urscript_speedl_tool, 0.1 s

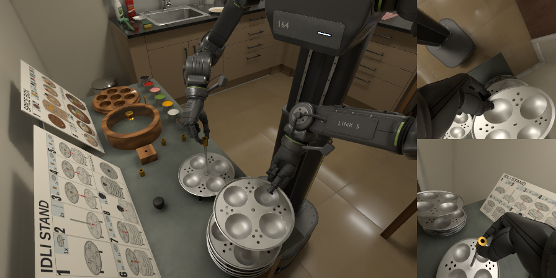R -26 450 505, 33 91 -25, -60 0 -80, 7, tips 13 25 104, 13 51 105, 5 37 56, -8 35 49, -18 34 45. L 149 499 358, -68 39 -63, -29 -92 -26, 0, tips 13 -34 104, 19 -45 105, 4 -43 104, -8 -32 49, -18 -35 43. Base. Camera 632, -2 67 75, 100 2 0

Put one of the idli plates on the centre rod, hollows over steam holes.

speedl(in_tool([-0.041, 0.002, 0.089, 0.00, 0.00, 0.00]), a=5) # right
rq_move(255) # right
set_thumb([0.000, 0.000, 0.000]) # right
set_index([0.000, 0.000, 0.000]) # right
set_middle([0.000, 0.000, 0.000]) # right
set_ring([0.000, 0.000, 0.000]) # right
set_little([0.000, 0.000, 0.000]) # right
speedl(in_tool([0.000, 0.000, 0.000, 0.00, 0.00, 0.00]), a=5) # left
rq_move(255) # left
set_thumb([0.000, 0.000, 0.000]) # left
set_index([0.000, 0.000, 0.000]) # left
set_middle([0.000, 0.000, 0.000]) # left
set_ring([0.000, 0.000, 0.000]) # left
set_little([0.000, 0.000, 0.000]) # left
set_base([0.000, 0.000, 0.00])
